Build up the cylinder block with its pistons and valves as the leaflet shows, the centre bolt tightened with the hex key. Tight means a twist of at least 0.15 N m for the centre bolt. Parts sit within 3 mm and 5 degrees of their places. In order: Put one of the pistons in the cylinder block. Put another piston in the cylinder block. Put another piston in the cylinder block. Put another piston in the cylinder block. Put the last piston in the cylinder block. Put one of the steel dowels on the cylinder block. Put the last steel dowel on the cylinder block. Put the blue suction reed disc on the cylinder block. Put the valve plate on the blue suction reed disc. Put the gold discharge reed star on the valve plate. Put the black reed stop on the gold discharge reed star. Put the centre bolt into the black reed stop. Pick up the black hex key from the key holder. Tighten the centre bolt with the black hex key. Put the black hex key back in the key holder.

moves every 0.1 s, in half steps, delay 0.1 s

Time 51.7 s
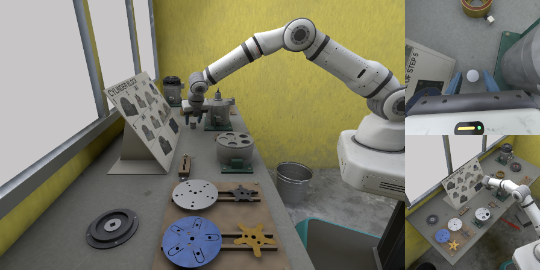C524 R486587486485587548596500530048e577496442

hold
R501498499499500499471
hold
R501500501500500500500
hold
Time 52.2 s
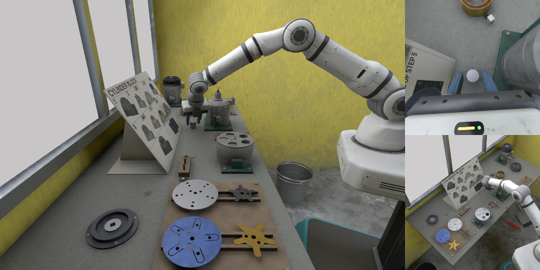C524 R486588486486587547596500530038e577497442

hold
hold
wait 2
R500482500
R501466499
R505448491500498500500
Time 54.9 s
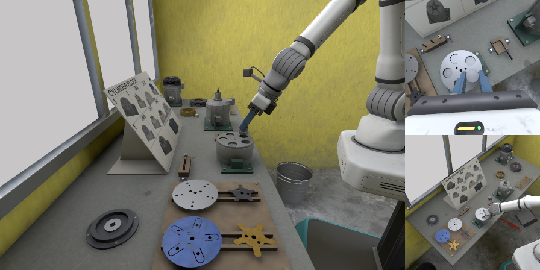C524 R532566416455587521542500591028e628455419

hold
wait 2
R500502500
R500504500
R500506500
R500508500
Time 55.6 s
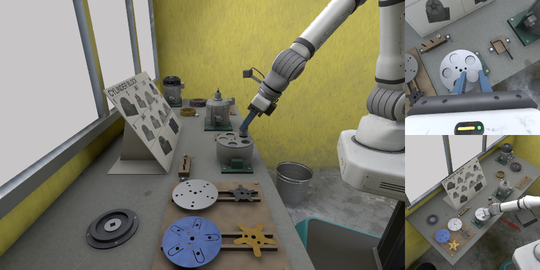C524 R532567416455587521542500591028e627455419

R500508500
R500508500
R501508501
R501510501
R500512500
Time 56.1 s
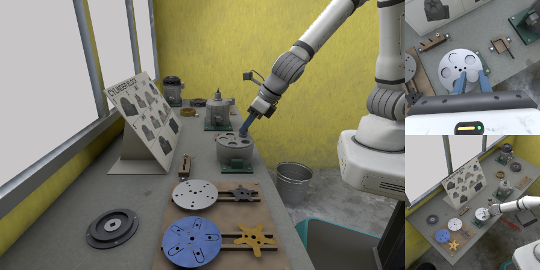C524 R532569416455587521542500591028e626455418

R500510500
R500510500
R500510500
R500508500
hold
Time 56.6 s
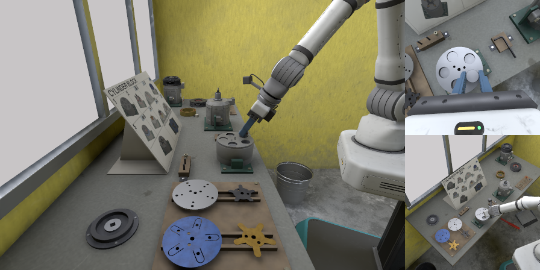C524 R532572416455587521542500591028e624456418

hold
hold
R500498500500500500510
hold
hold
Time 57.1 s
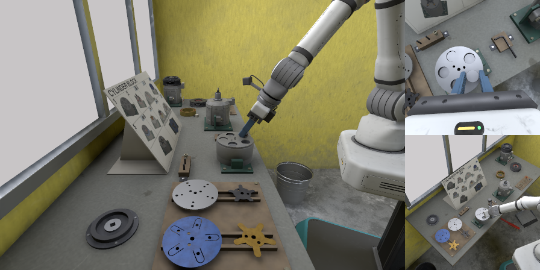C524 R532572416455587521542500591035e624456418

R500500500
R500492500
R500478500
R488464495499498501500
R471460487499496504500
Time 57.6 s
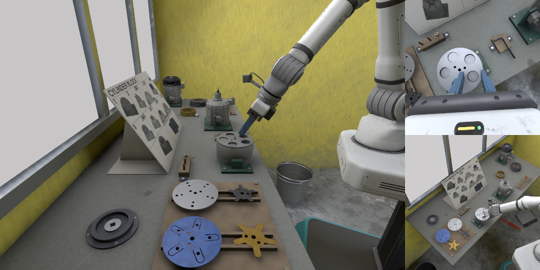C524 R532569416455587521542500591038e625456418

R443470473500492506500
R414488458500488503500
R394506447500486500479
R387520443501484499500
R392528443501482499500
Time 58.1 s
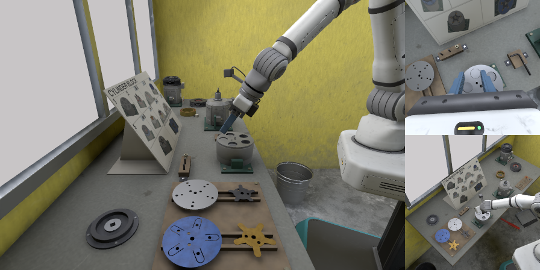C524 R510566405451586516533501595028e613462414

R394536442501482499500
R406544452499486499500
R425550470499490499500
R450544487
R470536497
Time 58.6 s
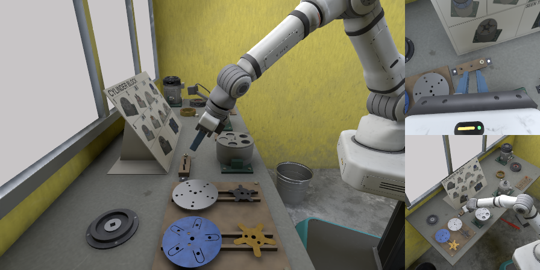C524 R490576395452587511522500597017e596475409

R483524501
R493512502
hold
hold
R500500500
hold
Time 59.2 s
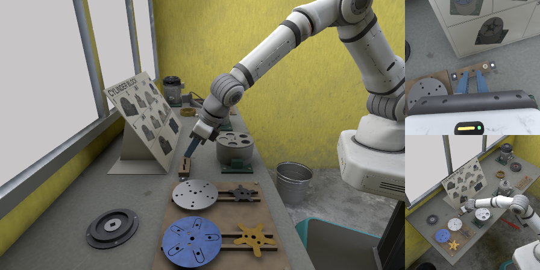C524 R487580395451587511522500597017e591480408

R496506502
R492516503
R486526504
R483530504
R487524502
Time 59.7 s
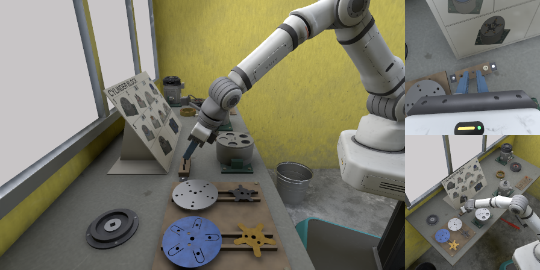C524 R485583396451587511522500597017e589482408

R493510502
R499502501
hold
R500500500501500499484
hold
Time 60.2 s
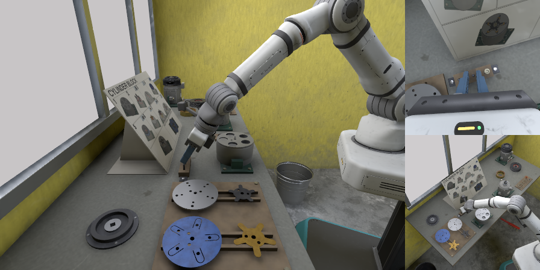C524 R483586396451587511522500597017e587484408

hold
hold
hold
hold
hold
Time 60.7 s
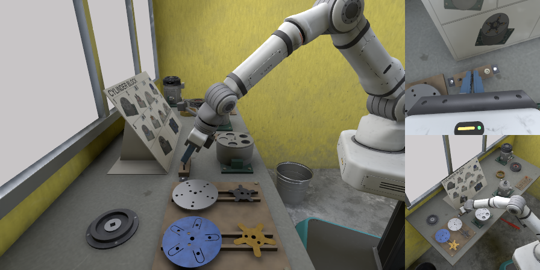C524 R483586396452587511522500597005e587484408

hold
R501486499
R501472499
R504458501500500503500
R513454504
R537442512500502503500
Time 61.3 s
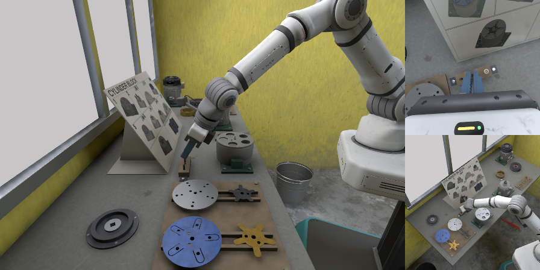C524 R483582396451587511522500597005e589482408

R565434521499506501500
R591432528497508503500
R602440533499510501500
R609452534500510500500
R609464534500510500500
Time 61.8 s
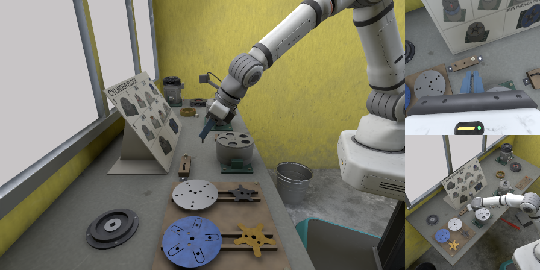C524 R500566402449585513527502596005e606466413

R593490528501506496500
R569514522501504493500
R537532512
R514532505
R503522500
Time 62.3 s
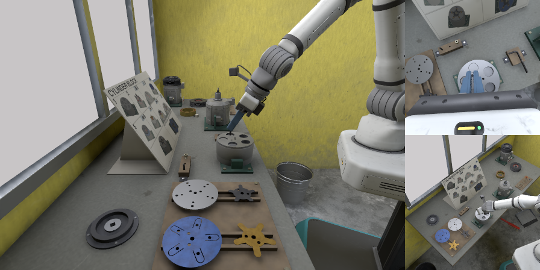C524 R521565408452586516532501595005e621458416

hold
R500502500
hold
hold
R500502500
R500504500
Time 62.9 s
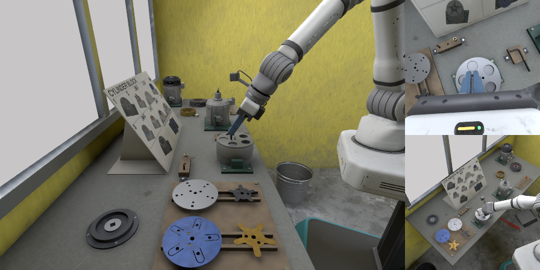C524 R521568408452587516532500595005e619459416

R501506501
R501508501
R500510500
R500512500
R499516499
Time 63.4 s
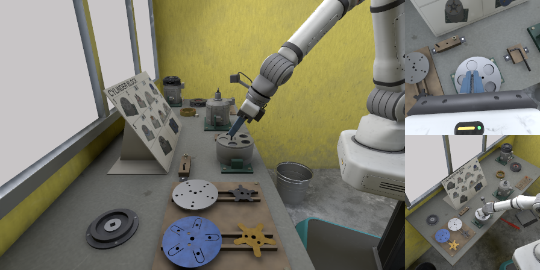C524 R521569408452587516532500595005e618459416

R499514499
R499516499
R499522499
R499524499
R499526499500500497500
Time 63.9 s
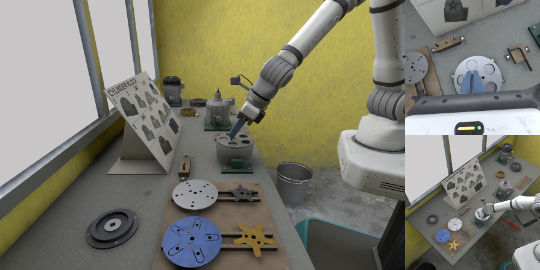C524 R521571408451586516532500595005e617459415

R499526499
R497502500500500500500
R499502499499500499500
hold
hold
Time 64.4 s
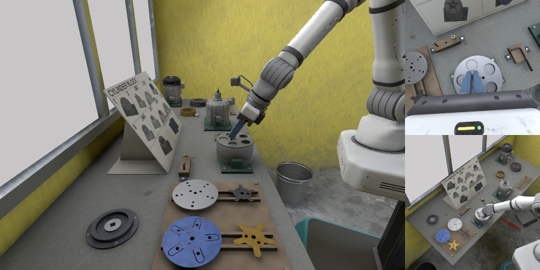C524 R521571408452586516532500595005e617460415

hold
hold
R499502499499500499500
R499500499500500497510
hold
hold
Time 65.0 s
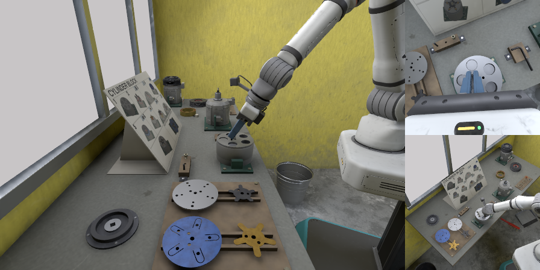C524 R521571408453587516532500595008e617460415

hold
R500496500
R500482500
R497468497499500501500
R480460487499496504500
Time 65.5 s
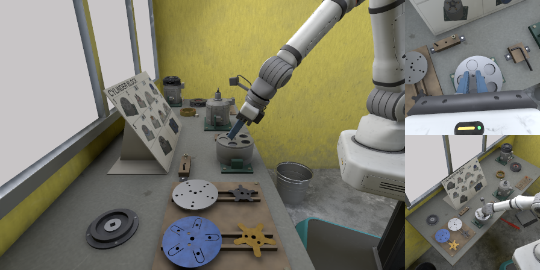C524 R521569408453587516532500595015e619459416

R456466471500492506500
R425490451500486503500
R405516435500482500500
R396536430500480497500
R400548431500480497500
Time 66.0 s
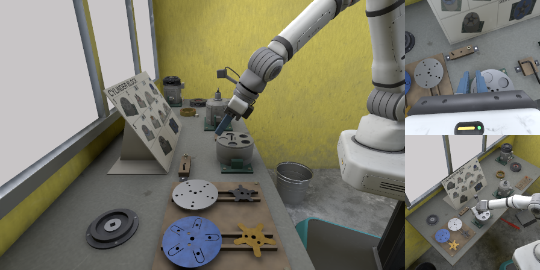C524 R505566397450586511522501598015e607466411

R418554445501484499500
R436556464500488500500
R458546484
R474534498
R489520501
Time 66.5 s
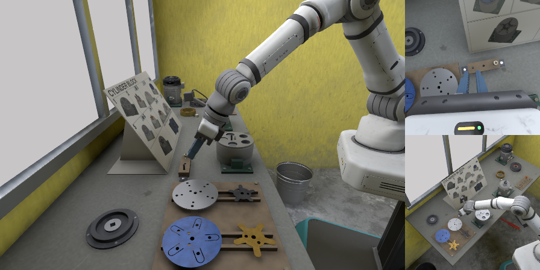C524 R488579387451587506512500599015e592479406

R497510500500500500500
R500500500
hold
hold
R500500500
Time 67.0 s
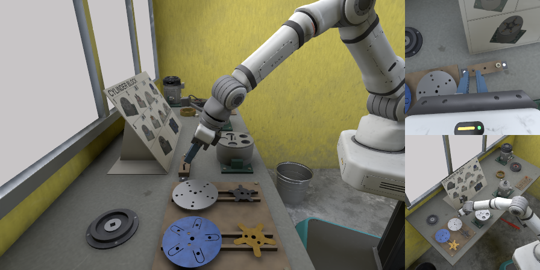C524 R487581387450587506512500599015e591480406

R500502500
R493512502
R486522504
R483528504
R485526502
R490516502
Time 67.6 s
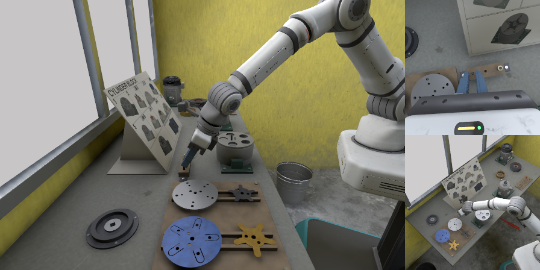C524 R484586388451587506512500599015e588484405

hold
hold
R501498499500500500485
hold
R499500499
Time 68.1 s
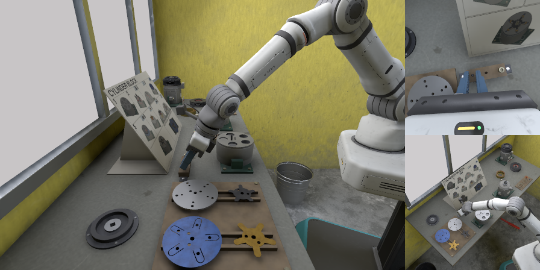C524 R483587388451587506512500599010e587485405

hold
R500500500
hold
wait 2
R500486500
R501468501
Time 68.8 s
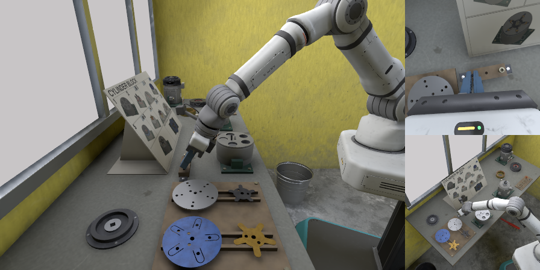C524 R483586388451587506512500599004e587485405

R505452510500502503500
R513446525499506504500
R532440554499516504500
R558436582499524501500
R582438591499528501500
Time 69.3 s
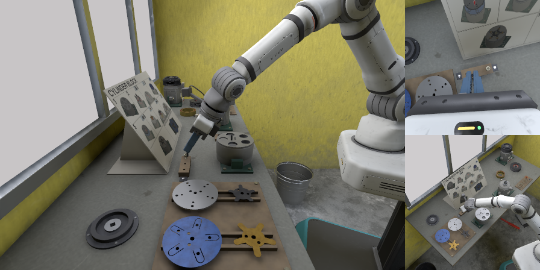C524 R488574395449585509519501598004e593478409

R599444584499528501500
R615456566500526500500
R623466549501522499500
R618490528501516496500
R600512512501508493500
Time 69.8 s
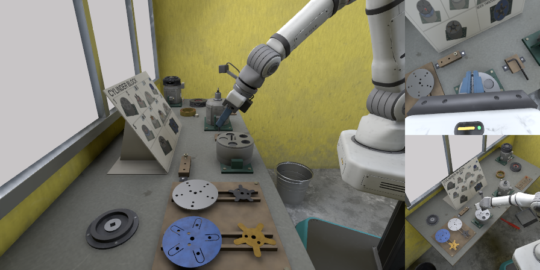C524 R518562413451585519540502591004e620458418

R560530503501504493500
R523534499
R503526497501500499500
R500512500
hold
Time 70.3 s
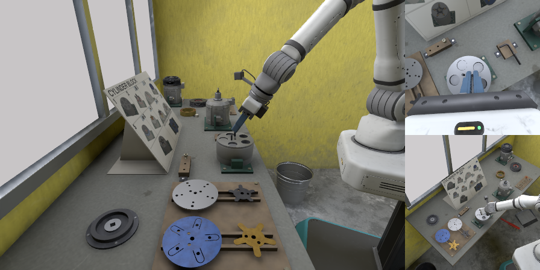C524 R525568413454586521542500591004e621457417

hold
hold
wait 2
R500502500
R501504499
R501508499
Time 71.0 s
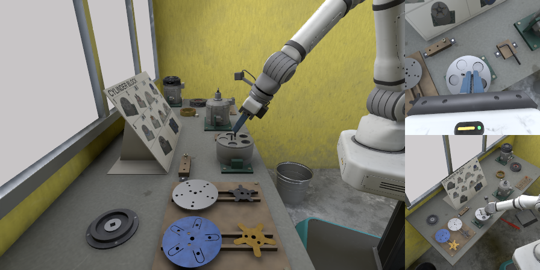C524 R525568413454586521542500591004e621458417

R500510500
R500512500
R500512500
R499514499
R499516499
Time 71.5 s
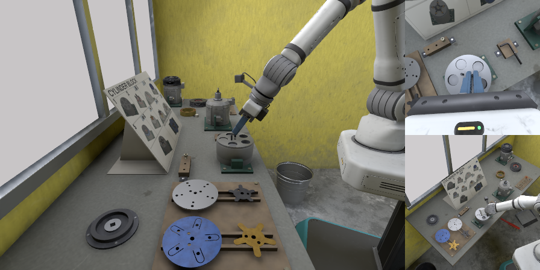C524 R525570413454586521542500591004e620458417

R499518499
R499520499
R499522499
R499522499
hold
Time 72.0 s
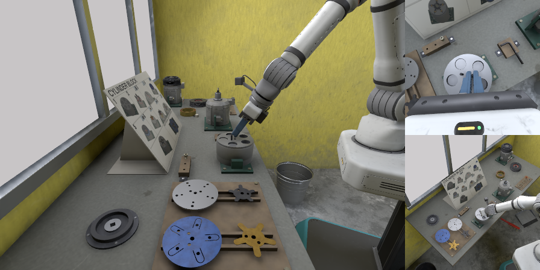C524 R525572413453586521542500591004e619459416

hold
R499516499498500496500
R499512499
R499506499
R499502499499500499510
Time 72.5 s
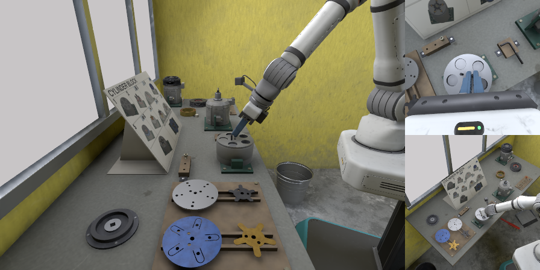C524 R525572413454586522542500591004e619459416

hold
hold
R500500500
R501496501
R500482500
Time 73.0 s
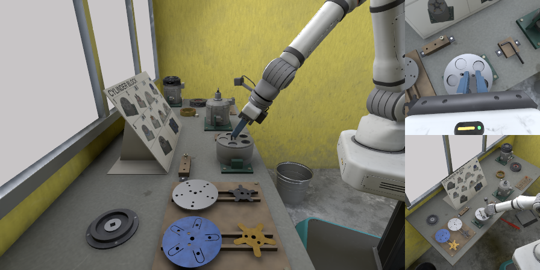C524 R525572413454586521542500591014e619459416

R498468496501496499500
R495462476510480498500
R493466454521460498540
R488480430535438494540
R486490420545424489540
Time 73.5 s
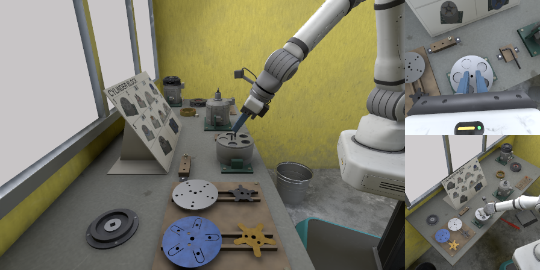C524 R524565409452585521529493595014e622457416

R485500419553416486540
R485500421556416486540
R488504427556418486539
R487504431557418484500
R488506435559420486500
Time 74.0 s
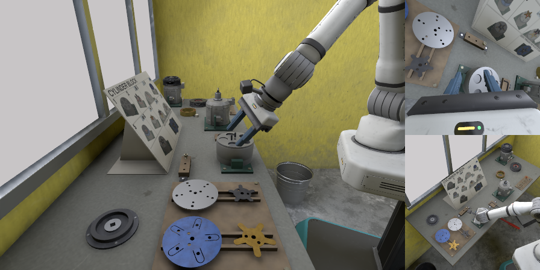C524 R521564389447581523461452578056e619460406

R488506435562420486500
R490506437563422487500
R488506438564424485500
R488506438566426487500
R488508438567426485500
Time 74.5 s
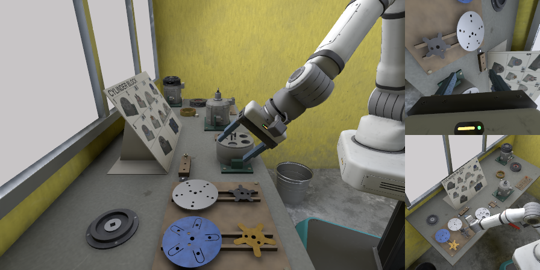C524 R517566371438574528422438493077e614466394

R488508438569428487500
R488508438572430486500
R488508438573430488500
R490510437574432486500
R488510435576434488500
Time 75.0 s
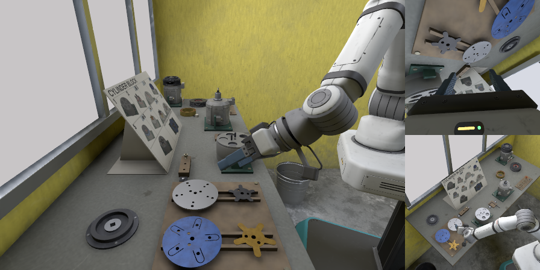C524 R515568356430565529441471424077e612472385

R488510433577436489500
R488510430579438490500
R489512428580440492500
R488516424583442494500
R486516417585444496500
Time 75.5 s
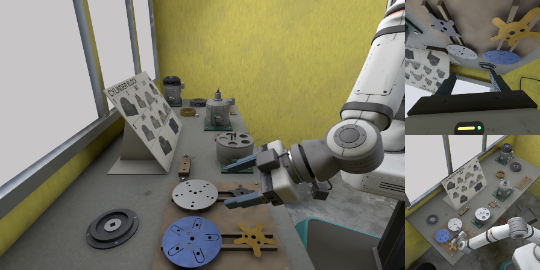C524 R511571337418550527497544410077e609484371

R483520409585448499500
R480522403581452500500
R475526418565462502500
R469522442544476505500
R465518473521488503500
